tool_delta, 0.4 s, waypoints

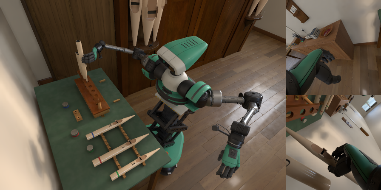R -405 713 1064, -83 0 -55, 55 3 -83, 27, tips 16 26 124, 22 68 125, 4 68 125, -12 68 121, -28 65 110. L 431 811 338, -1 100 1, 33 0 94, 62, tips 15 -9 125, 21 -85 126, 4 -86 125, -12 -86 122, -26 -84 111. Base. Camera 1093, 4 70 71, 100 -6 0

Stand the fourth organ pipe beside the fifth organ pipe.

R543495499500502497485t500520494i499488497m500494498r499497499l500500500 L500500500t500500500i500501500m500500500r500500500l499496498 B500500500
